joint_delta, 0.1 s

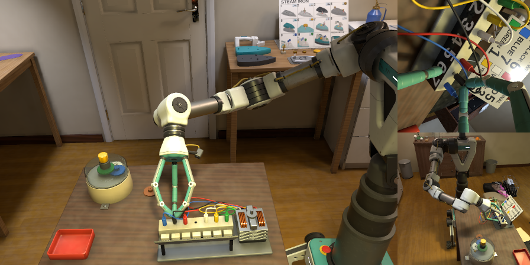R joints 62 13 -54 66 -89 68 118, 625 204 82, -3 78 -62, -10 62 78, 29, tips 0 -47 199, 7 6 197, -6 3 195. Torso joints 288. Camera 506 773 719, 6 -83 -56, -100 -5 -4

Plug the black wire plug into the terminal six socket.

R501497498493501506498485t500500500i489492495m511498496
